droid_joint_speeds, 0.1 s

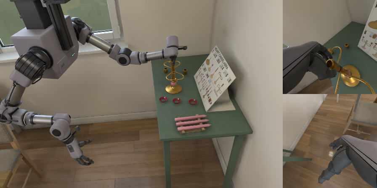R joints -46 12 132 0 -60 100, 242 -297 70, 36 55 -75, 26 -84 -48, 96, tips 15 -12 123, 26 105 124, 5 106 125, -16 106 122, -40 102 103. L joints 50 2 52 -36 -107 92, 612 400 242, 0 0 -100, 23 -97 0, 39, tips 15 -20 124, 23 -74 125, 5 -74 125, -11 -40 66, -27 -38 59. Torso joints 520. Base. Camera 785 -926 1033, -25 74 -62, 97 23 -10

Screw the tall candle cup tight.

[0.00, 0.00, 0.00, 0.00, 0.00, 0.00, 0.00, 0.000, 0.000, 0.000, 0.000, 0.000, 0.000, 0.000, 0.000, 0.000, 0.000, 0.000, 0.000, 0.000, 0.000, 0.000, -0.07, 0.00, 0.14, -0.01, 0.03, -0.16, 0.69, 0.000, 0.000, 0.000, -0.006, 0.010, 0.000, 0.000, 0.000, 0.000, 0.000, 0.000, 0.000, 0.000, 0.000, 0.000, 0.000, 0.000, 0.000, 0.00]
